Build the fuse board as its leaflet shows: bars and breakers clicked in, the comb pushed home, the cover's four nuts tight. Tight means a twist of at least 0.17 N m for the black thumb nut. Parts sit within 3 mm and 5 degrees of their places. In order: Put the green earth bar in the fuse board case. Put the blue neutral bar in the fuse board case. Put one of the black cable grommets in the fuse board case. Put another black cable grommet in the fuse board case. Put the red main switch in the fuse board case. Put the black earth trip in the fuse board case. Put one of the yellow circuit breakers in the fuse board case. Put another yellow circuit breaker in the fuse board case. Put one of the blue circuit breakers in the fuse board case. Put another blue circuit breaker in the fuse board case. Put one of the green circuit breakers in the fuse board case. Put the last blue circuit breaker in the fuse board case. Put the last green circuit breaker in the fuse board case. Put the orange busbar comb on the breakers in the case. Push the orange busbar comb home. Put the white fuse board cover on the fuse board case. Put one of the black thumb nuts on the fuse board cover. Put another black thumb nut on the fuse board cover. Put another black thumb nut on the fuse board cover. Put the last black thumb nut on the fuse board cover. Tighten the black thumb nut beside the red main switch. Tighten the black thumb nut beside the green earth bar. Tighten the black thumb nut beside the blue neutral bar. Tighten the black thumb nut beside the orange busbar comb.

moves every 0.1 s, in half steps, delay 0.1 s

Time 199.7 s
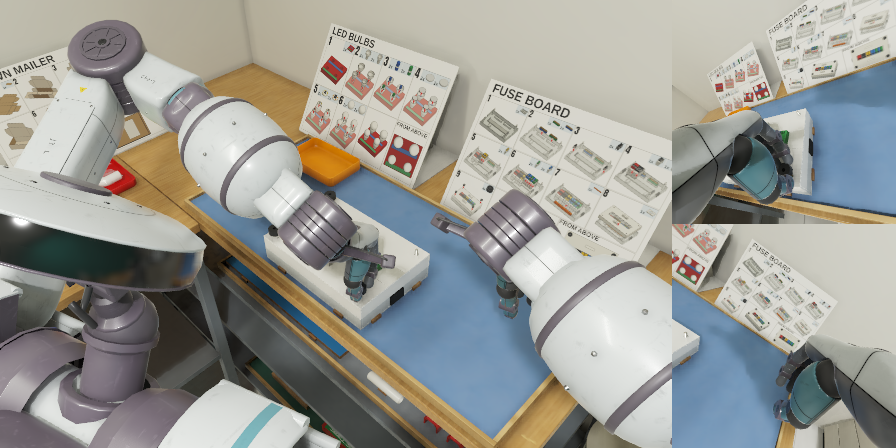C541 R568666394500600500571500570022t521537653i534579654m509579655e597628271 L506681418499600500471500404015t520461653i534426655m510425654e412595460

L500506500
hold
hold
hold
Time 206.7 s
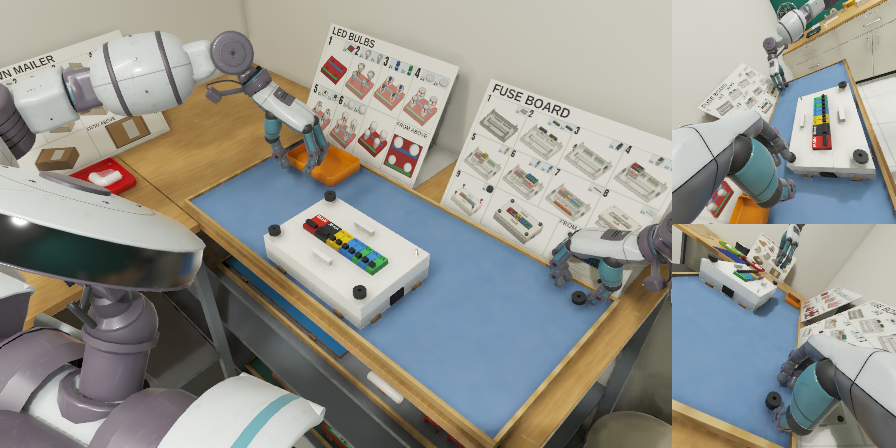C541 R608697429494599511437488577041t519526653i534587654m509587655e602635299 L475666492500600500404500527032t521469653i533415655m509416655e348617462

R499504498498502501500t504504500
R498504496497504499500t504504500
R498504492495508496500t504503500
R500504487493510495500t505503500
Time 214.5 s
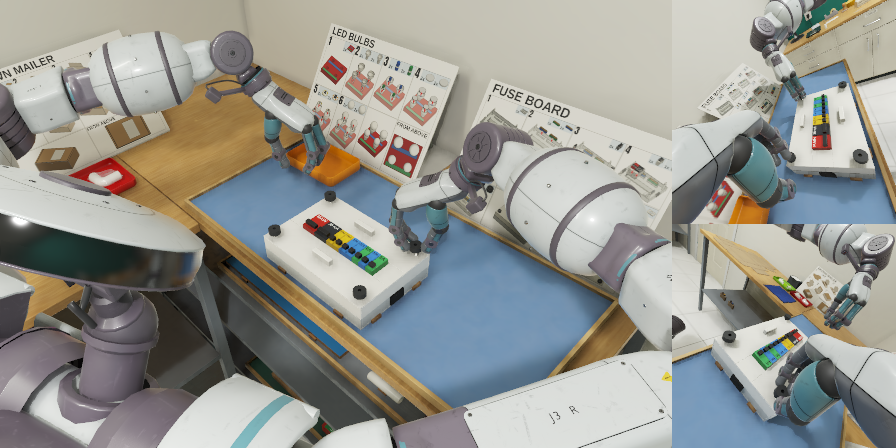C541 R535679444500600502411499545013t522541653i534578655m509572653e598624330 L475666492500600500404500527032t521469653i533415655m509416655e348617462

hold
hold
R501502502m500499500
R501496502
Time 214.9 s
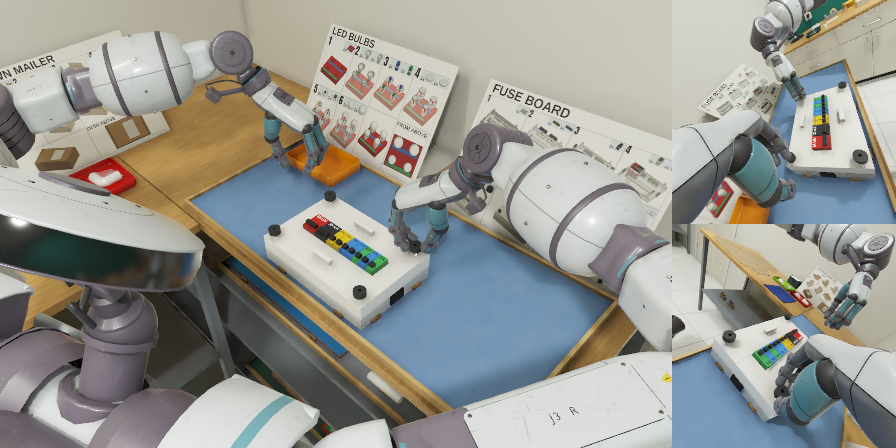C541 R535679444500600502411499545013t522541653i534578655m509572653e598625330 L475666492500600500404500527032t521469653i533415655m509416655e348617462

R500496500
hold
R500500500e499494503
R500504500e499494503 Le501500502
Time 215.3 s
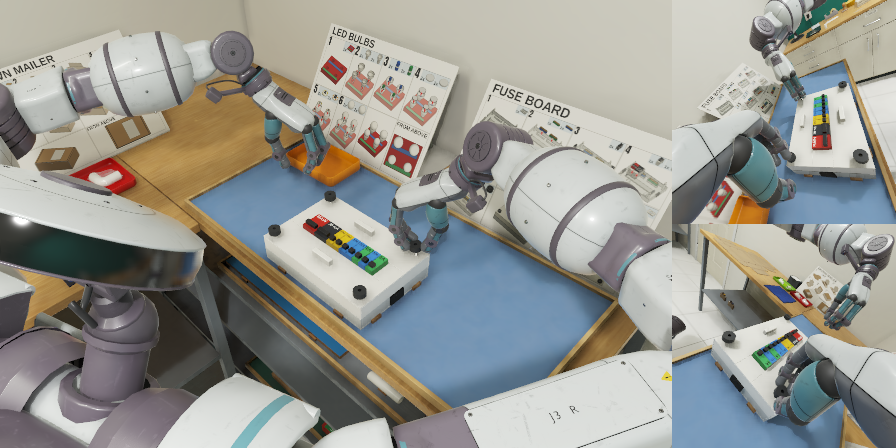C541 R535679444500600502411499545013t522541653i534578655m509572654e598624330 L475666493500600500404500527032t521469653i533415655m509416655e348617462

R502506499
hold
R502504499498500501500
hold
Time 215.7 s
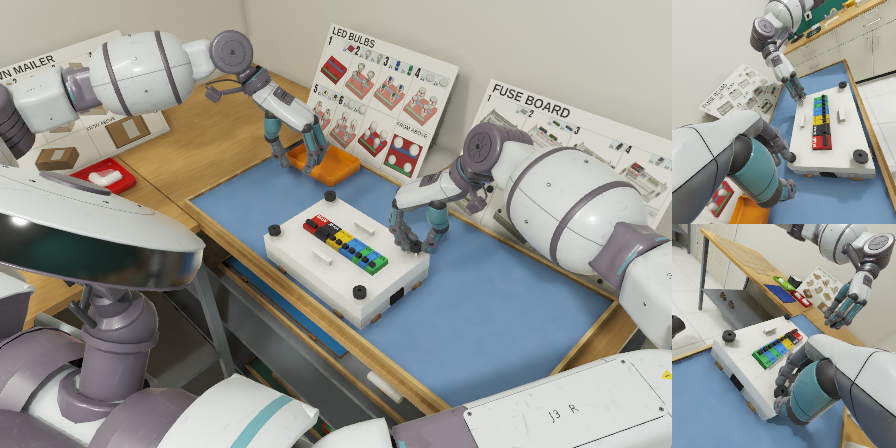C541 R535679444500600502411499545013t522541653i534578655m509572653e598624330 L475666492500600500404500527032t521469653i533415655m509416655e348618462

R501502502
R499502503
hold
R496502502
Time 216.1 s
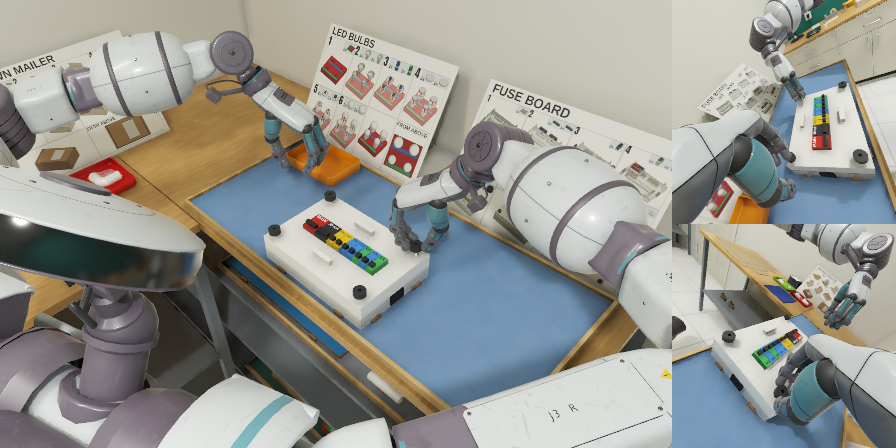C541 R535679445500600501411499545013t522541653i534578655m509572654e598624330 L475666492500600500404500527032t521469653i533415655m509416655e348618462

R497502499
R498502496
R500502496
hold
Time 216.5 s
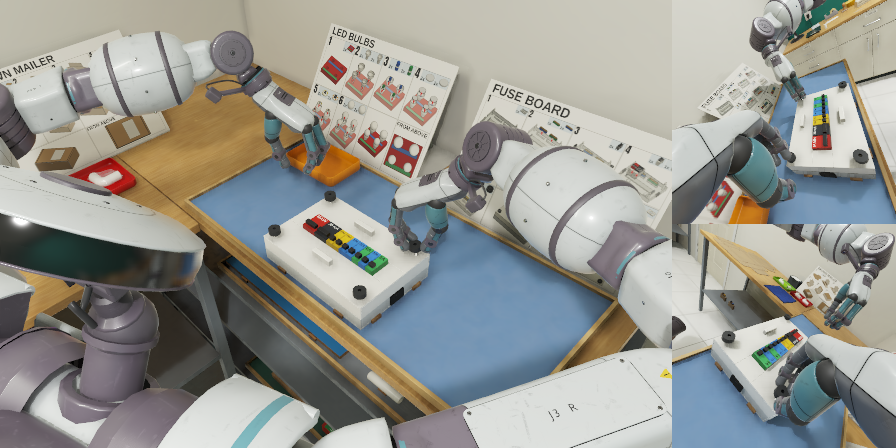C541 R535679444500600501411499545013t522541653i534578655m509572654e598624330 L475666492500600500404500527032t521469653i533415655m509416655e348618462

R504502498
hold
R503504501
R501504502
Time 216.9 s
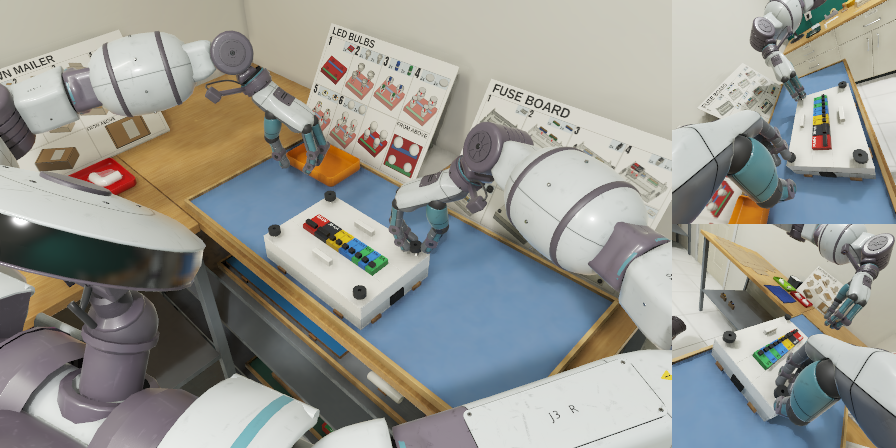C541 R535679444500600501411499545013t522542653i534578655m509572654e598624330 L475666492500600500404500527032t521469653i533415655m509416655e348618462

R499508503
R500510500
hold
hold
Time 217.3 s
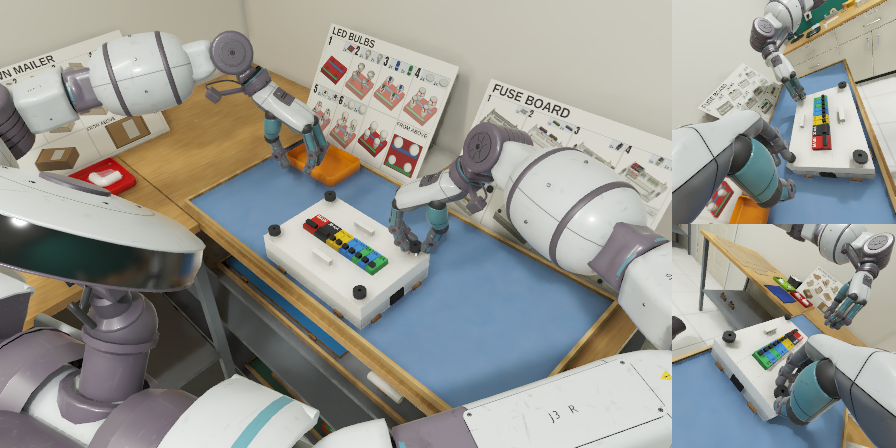C541 R535679444500600502411499545013t522541653i534578655m509572653e598624330 L475666492500600500404500527032t521469653i533415655m509416655e348618462

hold
R501502502
R501496502
R501496502
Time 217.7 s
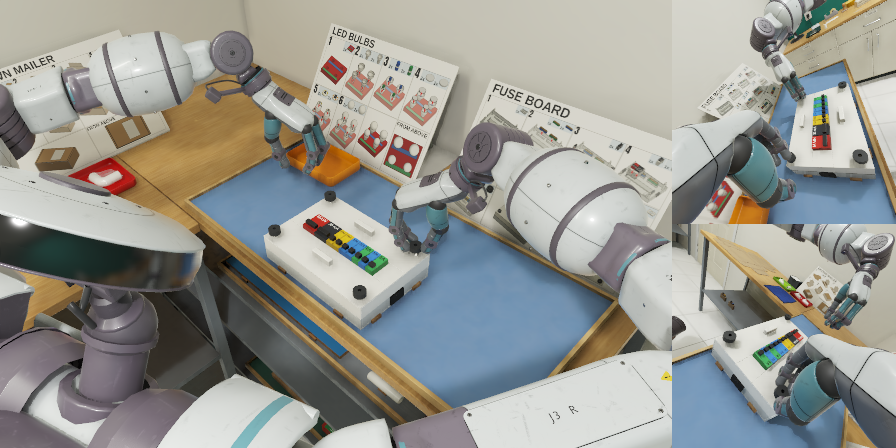C541 R535679444500600502411499545013t522541653i534578655m509572653e598624330 L475666492500600500404500527032t521469653i533415655m509416655e348618462

hold
R500502500
R500504500
R501504497
